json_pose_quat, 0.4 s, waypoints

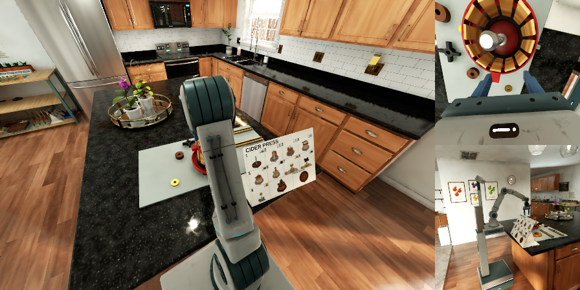R 556 -127 215, 0 -1 -100, -99 -13 0, 70. Base. Head -31 41. Camera -4 107 718, 65 -39 -66, -51 -86 0
{"arm": {"position": [0.556, -0.127, 0.215], "rotation": [0.005, 0.751, -0.660, 0.002], "gripper": 0.070}, "base": [0.000, 0.000, 0.000], "head": [-0.539, 0.715]}

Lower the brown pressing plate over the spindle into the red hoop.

{"arm": {"position": [0.506, -0.200, 0.236], "rotation": [-0.024, 0.901, -0.428, -0.060]}, "base": [0.000, 0.000, -0.001]}
